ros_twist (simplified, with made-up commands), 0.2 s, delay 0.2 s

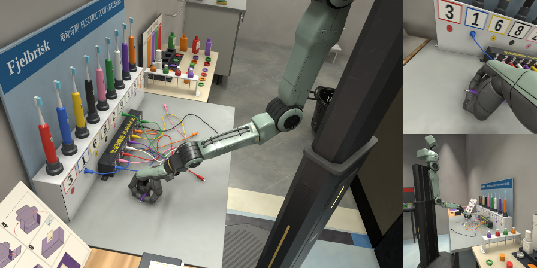R 285 447 -3, -14 34 -93, 93 36 -1, 0, tips 23 43 127, 25 69 129, 8 52 78, -13 49 70. Base. Camera -314 815 844, 55 -58 -60, -66 -75 11

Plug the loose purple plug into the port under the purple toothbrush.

twist: {linear: {x: 0.063, y: -0.051, z: 0.123}, angular: {x: -0.01, y: 0.01, z: -0.18}}
gripper: {position: 0.000}
thumb: {thumb_x: 0.000, thumb_y: 0.000, thumb_z: 0.000}
index: {index_x: 0.000, index_y: 0.000, index_z: 0.000}
middle: {middle_x: 0.000, middle_y: 0.006, middle_z: -0.006}
ring: {ring_x: 0.000, ring_y: 0.005, ring_z: -0.002}
cmd_vel: {linear: {x: 0.000, y: 0.000}, angular: {z: 0.00}}
